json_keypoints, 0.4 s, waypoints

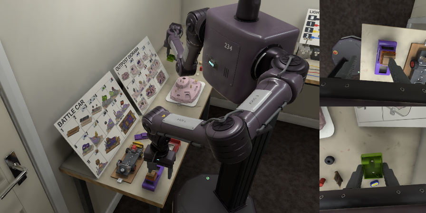R -63 -706 113, -2 -21 -98, 63 -76 16, 41. L 414 77 95, -2 -1 -100, 68 -73 0, 69. Base. Camera 706 665 946, -35 -70 -62, -89 45 0
{"right": {"points": [-61.1, -679.9, 229.8, -82.3, -682.3, 107.9, -44.3, -728.8, 117.3]}, "left": {"points": [415.4, 78.1, 214.7, 444.0, 44.3, 94.5, 383.2, 110.0, 94.9]}, "base": [0.0, 0.0, 0.000]}

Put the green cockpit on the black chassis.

{"right": {"points": [-65.9, -690.0, 223.3, -83.2, -694.9, 102.0, -51.5, -733.9, 109.7]}, "left": {"points": [410.8, 68.0, 217.4, 440.1, 35.5, 97.1, 379.4, 101.3, 97.8]}, "base": [-1.9, -3.3, -0.001]}
